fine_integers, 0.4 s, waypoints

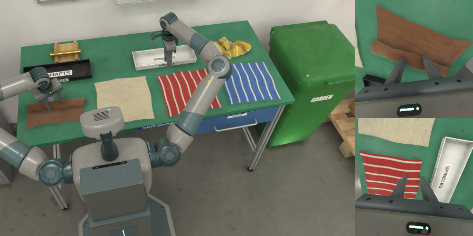R 588 -357 990, 0 0 -100, 100 1 0, 43. L 499 241 895, 22 -2 -97, -43 90 -11, 60. Base. Camera -653 -50 2195, 58 -18 -80, -23 -97 5
58797,-35674,99027,22128,22260,15,4251,49875,24117,89468,-6642,28473,-981,6008,0,0,0

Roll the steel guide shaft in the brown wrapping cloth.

58817,-35709,99015,22129,22263,8,4252,48226,24102,88668,-6602,28607,-717,6017,20,-3,0
